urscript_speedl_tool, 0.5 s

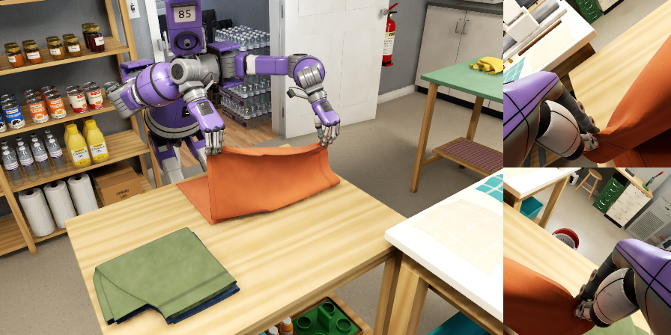R -123 520 971, -1 100 1, 53 1 -85, 0, tips 15 38 125, 21 50 126, 3 48 126, -12 47 122. L 216 640 1217, 0 100 0, -53 -1 85, 0, tips 14 -39 124, 22 -51 126, 6 -51 125, -12 -47 122. Base. Camera 1590, -2 51 86, 100 5 0

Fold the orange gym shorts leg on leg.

speedl(in_tool([0.000, 0.023, 0.001, 0.00, 0.00, 0.00]), a=5) # right
rq_move(255) # right
set_thumb([0.000, 0.000, 0.000]) # right
set_index([0.000, 0.000, 0.000]) # right
set_middle([0.000, 0.000, 0.000]) # right
set_ring([0.000, 0.000, 0.000]) # right
speedl(in_tool([0.000, -0.014, -0.003, 0.00, 0.00, 0.00]), a=5) # left
rq_move(255) # left
set_thumb([0.000, 0.000, 0.000]) # left
set_index([0.000, 0.000, 0.000]) # left
set_middle([0.000, 0.000, 0.000]) # left
set_ring([0.000, 0.000, 0.000]) # left
set_base([0.000, 0.000, 0.000])
